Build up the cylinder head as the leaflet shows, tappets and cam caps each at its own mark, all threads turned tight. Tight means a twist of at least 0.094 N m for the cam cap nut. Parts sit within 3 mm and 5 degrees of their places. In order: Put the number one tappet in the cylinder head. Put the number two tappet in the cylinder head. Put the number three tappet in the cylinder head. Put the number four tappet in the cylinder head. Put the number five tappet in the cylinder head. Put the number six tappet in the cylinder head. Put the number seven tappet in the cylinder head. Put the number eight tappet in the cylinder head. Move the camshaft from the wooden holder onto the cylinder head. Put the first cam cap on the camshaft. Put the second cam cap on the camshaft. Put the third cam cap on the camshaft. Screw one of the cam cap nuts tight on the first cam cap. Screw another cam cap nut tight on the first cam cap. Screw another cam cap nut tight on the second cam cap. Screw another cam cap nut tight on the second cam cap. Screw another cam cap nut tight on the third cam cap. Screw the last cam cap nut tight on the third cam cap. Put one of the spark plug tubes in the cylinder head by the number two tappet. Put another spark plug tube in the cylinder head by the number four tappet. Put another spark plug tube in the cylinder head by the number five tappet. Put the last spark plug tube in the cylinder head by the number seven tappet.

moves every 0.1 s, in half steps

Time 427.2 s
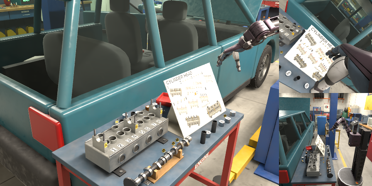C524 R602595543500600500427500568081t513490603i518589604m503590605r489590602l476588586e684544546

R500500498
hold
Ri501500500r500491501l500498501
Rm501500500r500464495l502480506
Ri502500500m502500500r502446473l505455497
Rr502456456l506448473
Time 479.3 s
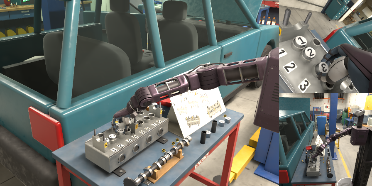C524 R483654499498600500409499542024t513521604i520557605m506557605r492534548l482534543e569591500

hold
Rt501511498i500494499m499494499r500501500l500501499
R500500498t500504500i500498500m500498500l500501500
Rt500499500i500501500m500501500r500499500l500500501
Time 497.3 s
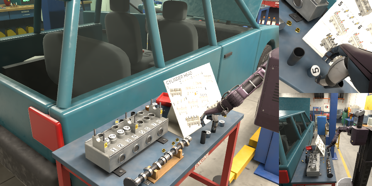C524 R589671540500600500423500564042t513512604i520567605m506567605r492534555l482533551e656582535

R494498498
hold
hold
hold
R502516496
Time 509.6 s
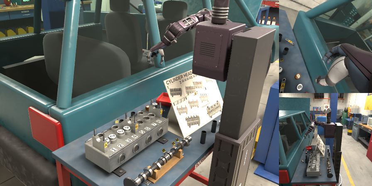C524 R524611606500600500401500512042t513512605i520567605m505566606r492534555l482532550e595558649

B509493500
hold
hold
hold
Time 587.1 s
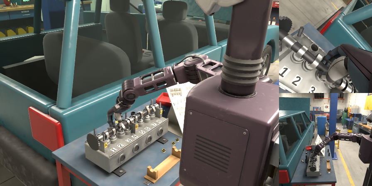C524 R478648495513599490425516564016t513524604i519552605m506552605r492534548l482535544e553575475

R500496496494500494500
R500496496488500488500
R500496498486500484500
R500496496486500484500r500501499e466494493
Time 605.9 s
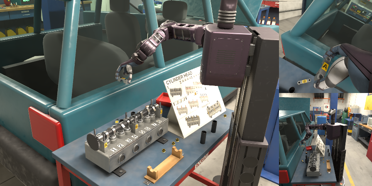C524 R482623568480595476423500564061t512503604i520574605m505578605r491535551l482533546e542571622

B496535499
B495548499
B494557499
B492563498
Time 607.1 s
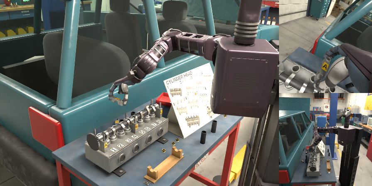C524 R479622509480595477424500565061t512503604i520574605m505578605r491535551l482533546e540571564

hold
hold
hold
Rt501506500i498498500l501501500
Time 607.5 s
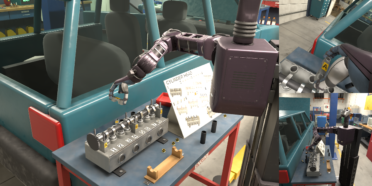C524 R479623511480595476424500565061t512503604i520574605m505578605r491535551l482533546e540571564

hold
hold
hold
R488506472e470490480
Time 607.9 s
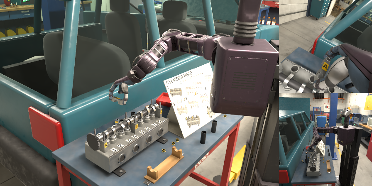C524 R479623510480595476424500565061t512503604i520575605m505578605r491535551l482534546e540571564

R473514440e439484455
R458522407e411480427
R450528393e405480408
R448530387e404472390
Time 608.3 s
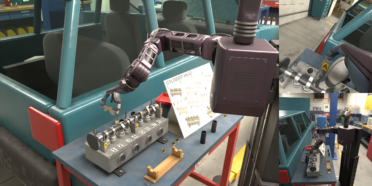C524 R473626496480595476424500565061t512503604i520575605m505578605r491535551l482534546e525568551

R450530391e416466381
R459534409e436468395
R471536436e457490417
R487524466
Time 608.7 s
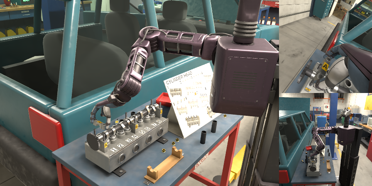C524 R464634478480595476424500565061t512503604i520575605m505578606r491535551l482534546e512563531

R496512486t499505500i500498500
hold
hold
hold
hold
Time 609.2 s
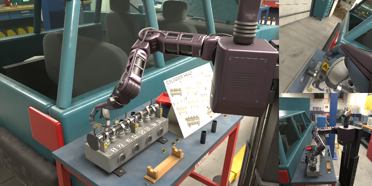C524 R463635477480595476424500565061t511503604i520574605m505578606r491535551l482534546e512564529

hold
R504500498
hold
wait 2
R500500494502496502500
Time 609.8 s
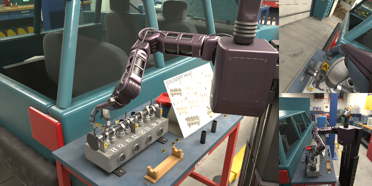C524 R464635477480595476424500565061t511503604i520574605m505578606r491535551l482534546e512564529

R500502492504494504500
R500504492
R500504494
R502510498t501506500i499498500
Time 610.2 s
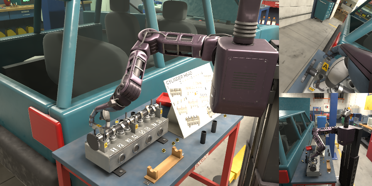C524 R463636476479595477422498563061t511503604i520574605m505578606r491535551l482534546e511564528

R502518498
R502524498
R502526498
R502526498
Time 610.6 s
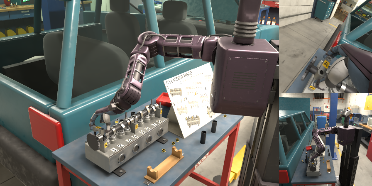C524 R464640476479595477422498562060t512504604i520575605m505578605r491535551l482534546e511567528

R502526496
R502526496t500503501e498512494
R502526498
R504518500
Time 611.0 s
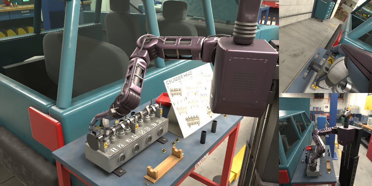C524 R463645476479595477422498562057t513506605i520575605m505576605r491535551l482534546e511570527

hold
Rt500502500
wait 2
Rt500501500i499498500
Rt499500500i500499500
Rt500498500i500502500m500502500
Rt500495500i500504500m500505500
Rt500489500i499510500m500511500r500500501l500500501
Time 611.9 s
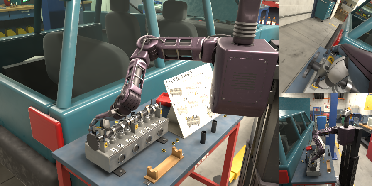C524 R463645476479595477422498562062t513504605i522579604m506577606r491535551l482534546e511571527

Rt500489500i498507501m500508500r500500502
Ri497504501
Ri497500501r500500502l500500501
Ri497496502l500500501
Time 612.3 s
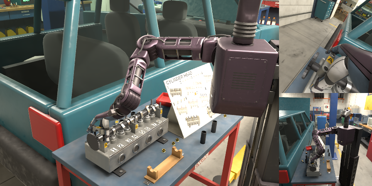C524 R463645476479595477422498562081t513493604i521592603m506585606r491535553l482534547e511571527

Rt500499500i497494502r500500502l500500501
Ri498493503l500500501
Ri498491503
R506498496500502494500t500501500i498491503r500499501
R504490498500506486500t500505501i499497501m500499500l501499501
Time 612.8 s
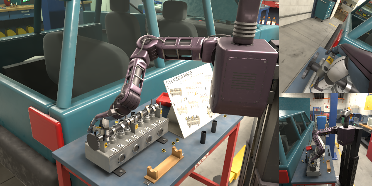C524 R463645476479595477422498562081t513492604i520589604m506585606r491535555l481534549e511570527

R502482498498510478500i500498501r500500499l501499500
R502476498498512476500r500500497l501500499
R500474500498512474500t500499500i500499500m500501500r500500501l500500501e494470490
R500474502498510476500t500497500r500500501
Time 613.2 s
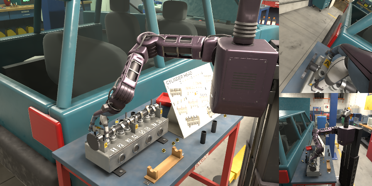C524 R464641477493597477427510568077t513496605i520587605m506584606r491534554l482533549e510567526

R498478502498508480500i500498500l500500501e496460486
hold
R500494498500502496500
hold
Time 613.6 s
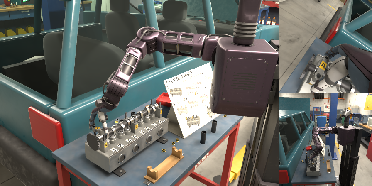C524 R463639477501597477431517570079t513494604i520585605m506585606r491534555l482533550e510562524

hold
R498498496508500492500
R496498494516500484500
R494498492520500478500
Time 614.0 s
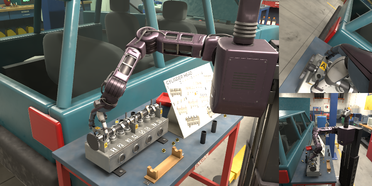C524 R463639477505598481432517571079t513493604i520585605m506585606r491534555l482533550e509561521

R494498490520500478500e487492444
R498498492512500484500e491490458
hold
hold
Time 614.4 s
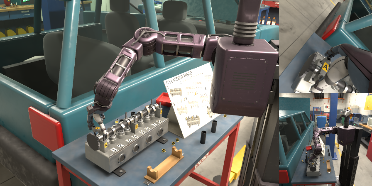C524 R462639476516598490434518573079t513493604i520585605m506585606r491534555l482533550e507560513

hold
hold
hold
Rt500505500i500494500m500496500
hold
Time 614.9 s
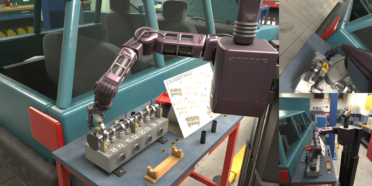C524 R462638476516598490434518573077t513494605i520584605m506585606r491534555l482533550e507560513

Rt500505500i500494500m500496500
Rt500504500i500494500m500496500
Rt500505500i500494500m500496500
Ri500494500m500495500
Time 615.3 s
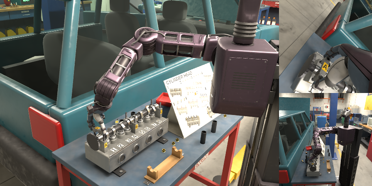C524 R462638476516598490434518573064t513500605i520576605m506578606r491534555l482533550e507560513

Rt500499500i500499500m500495500
Rt500499500m500495500
Rm500495500
R502498498t500505501i500497501m500499500
Rt500506501i500496501r500500498l500500499
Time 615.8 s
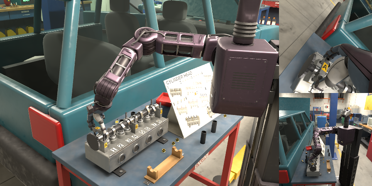C524 R462638476516598490434518573063t513500605i520575605m505575606r491534555l482533550e507560513

Ri500496500m500499499l500500498
Rt500505500r500500498
Rm500497500r500500498l501500498
hold
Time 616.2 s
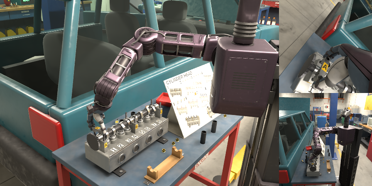C524 R462638476516598490434518573063t513500604i520575605m505575605r491534552l482533547e507560513

hold
hold
hold
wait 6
R504496498504496504500
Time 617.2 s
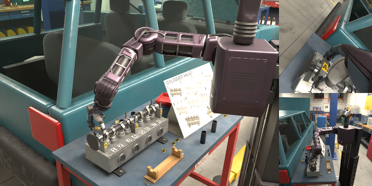C524 R462638476516598490434518573062t513500604i520575605m505575606r491534552l482533547e507560513

R506494498506492510500
R506492496508490514500
R506492496506492514500
R506492496506492512500
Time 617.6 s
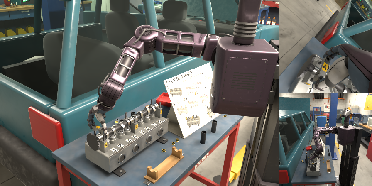C524 R463637476508600495428509569062t513500604i520575605m505575606r491534552l482533547e507558513

R508492498506492512500
R508492498508492514500
R506492498508492514500
R504494496
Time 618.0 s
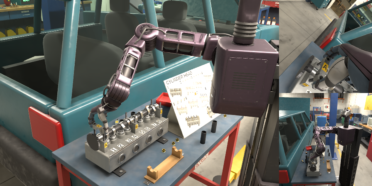C524 R464636477499600499424500565062t513500604i520575605m505575606r491534552l482533547e507557513

hold
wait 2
R500502500502500500500
R500504500504500498500
R500506500
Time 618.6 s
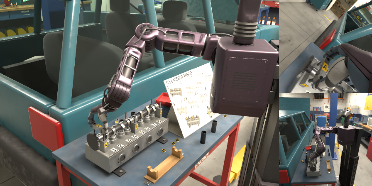C524 R463636477499600501424499565062t513500604i520575605m505575606r491534552l482533547e507557513

R502508498
R502510498
R502510498
R502506498
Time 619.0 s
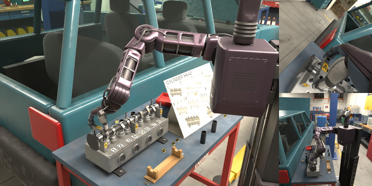C524 R463638477500600501424499565062t513500604i520575605m505575606r491534552l482533547e507558512

hold
R502500498
hold
hold
R502506498t501505501i498497501m500498500r500501499l500500499
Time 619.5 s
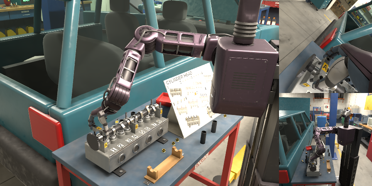C524 R463639477500600501424499565062t513500604i520575605m505575606r491534552l482533547e507559512

R502514498502500500500
R502522498
R502524498
R502524498
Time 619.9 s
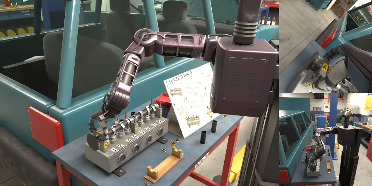C524 R463642477500600502424499565063t513500605i519575606m505575606r492535551l482533546e507561511

R502520500
R502514500
Re500500498
R502500498
